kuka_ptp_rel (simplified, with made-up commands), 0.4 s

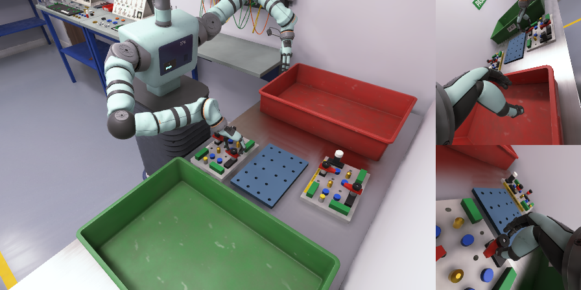R joints 68 53 -69 114 60 -76 85, 515 -101 79, 1 0 -100, 94 33 1, 36, tips 12 15 104, 20 64 106, 5 64 105. L joints 50 115 -51 116 146 -48 -32, 424 379 218, 0 0 -100, -67 74 0, 50, tips 13 -8 104, 20 -70 105, 5 -71 105. Torso joints 201. Base. Camera 978 -692 783, -50 54 -67, 75 66 -3

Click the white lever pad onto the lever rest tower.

R: PTP_REL {A1 4.78, A2 3.30, A3 2.56, A4 3.46, A5 8.19, A6 -4.04, A7 1.08}
R: GRIP(44.0)
R: SET_thumb({thumb_x 0.9, thumb_y -3.5, thumb_z -0.1})
R: SET_index({index_x 0.1, index_y 2.7, index_z -1.0})
R: SET_middle({middle_x 0.0, middle_y 3.4, middle_z 0.0})
L: GRIP(50.1)
